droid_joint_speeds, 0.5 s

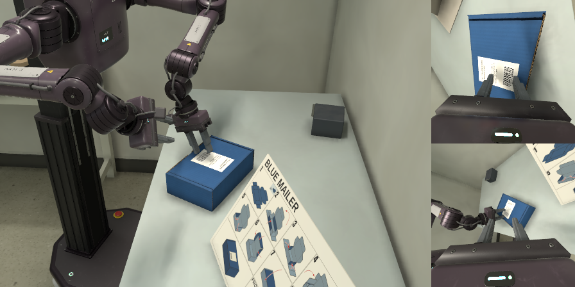R joints 82 93 -82 107 -53 44 -74, 458 -305 1124, 25 78 -58, 35 -63 -70, 40. L joints 82 7 -106 96 -68 -32 -106, 450 -59 910, 38 -8 -92, -90 20 -39, 43. Torso joints 803. Base. Camera 888 -1147 1702, -29 78 -55, 94 34 0

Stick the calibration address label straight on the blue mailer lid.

[0.00, 0.01, 0.00, 0.01, 0.00, 0.00, 0.01, 0.63, 0.08, -0.33, -0.08, -0.90, -0.10, 1.05, -0.46, 0.54, 0.000, 0.000, 0.000, 0.000]
